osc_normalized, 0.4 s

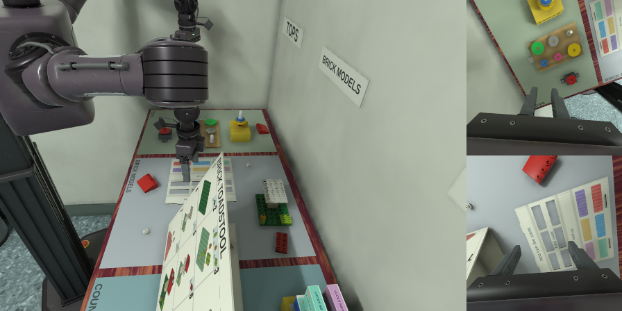R 357 -209 102, 0 -1 -100, 59 81 0, 86. L 515 201 291, 0 0 -100, -78 -63 0, 25. Base. Camera 146 -841 642, 40 70 -59, 88 -47 4

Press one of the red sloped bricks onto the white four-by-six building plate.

[-0.465, 0.387, -0.062, -0.005, -0.008, 0.800, -0.56, 0.001, 0.003, -0.002, 0.000, 0.000, 0.000, 0.55, 0.000, 0.000, 0.000]
